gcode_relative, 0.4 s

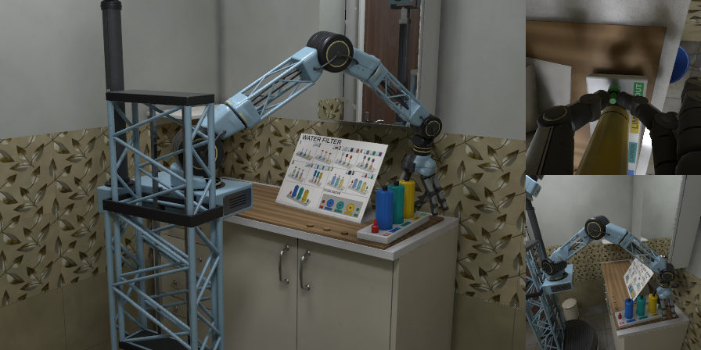R 751 -414 946, 10 14 -99, -8 -99 -15, 7, tips 0 -16 175, 30 105 172, 0 14 178, -30 94 177. Base. Camera -1356 -1179 1493, 81 54 -20, 56 -83 0

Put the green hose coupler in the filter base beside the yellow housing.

G91 G1 X-0.6 Y-0.1 Z-2.0 A0.0 B0.0 C0.0 S0.0
M100 (thumb) 0.0 -7.1 2.6
M100 (index) 0.0 -2.8 1.5
M100 (middle) 0.0 14.6 6.0
